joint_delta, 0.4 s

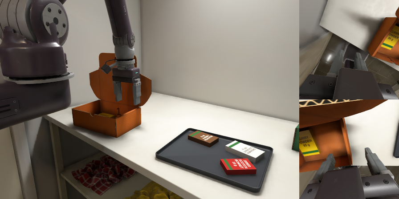R joints -11 39 10 108 0 20 12, 443 -114 135, 4 1 -100, -2 -100 -1, 79. L joints 9 19 28 106 0 28 0, 404 245 181, -1 0 -100, 16 -99 0, 31. Torso joints 741. Base. Camera -203 -615 362, 82 51 -27, 53 -85 -1

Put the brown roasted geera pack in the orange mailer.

R667534478436501618462497 L500500500500499500501500 B500500500
